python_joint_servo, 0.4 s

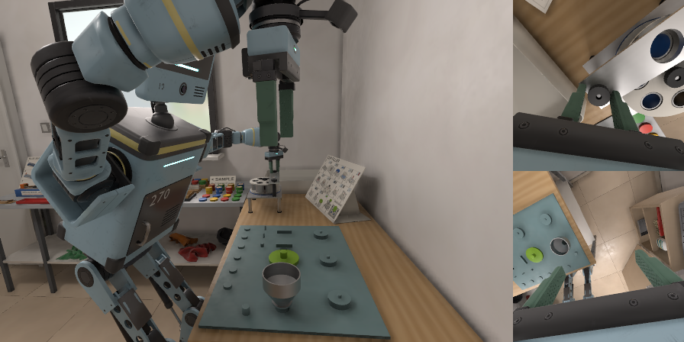R joints 155 34 -104 53 111 -114 20, 569 -348 493, 0 0 -100, 0 -100 0, 110. L joints 91 97 -69 62 -85 87 107, 295 786 186, 0 1 -100, -61 -79 -1, 39. Torso joints 400. Base. Camera 644 -705 517, -29 93 -21, 96 29 -4
right.servo_j([2.707, 0.597, -1.823, 0.932, 1.935, -1.993, 0.344])
right.gripper.move(0.110)
left.servo_j([1.592, 1.691, -1.205, 1.078, -1.488, 1.515, 1.874])
left.gripper.move(0.039)
torso.move(0.400)
base.move(0.000, 0.000, 0.000)

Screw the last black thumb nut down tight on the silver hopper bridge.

right.servo_j([2.708, 0.597, -1.823, 0.932, 1.935, -1.994, 0.344])
left.servo_j([1.631, 1.689, -1.233, 1.075, -1.494, 1.523, 2.740])
